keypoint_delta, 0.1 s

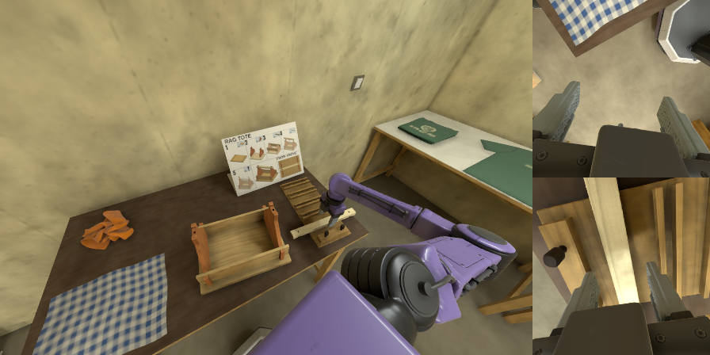R 263 664 436, 0 100 0, -36 0 93, 58. L -488 425 -107, 0 100 0, 98 0 -21, 94. Base. Head -38 44. Camera 725, 0 69 72, 100 0 0

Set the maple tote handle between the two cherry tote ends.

R500502499500500501499500501 L500500500 B500500500
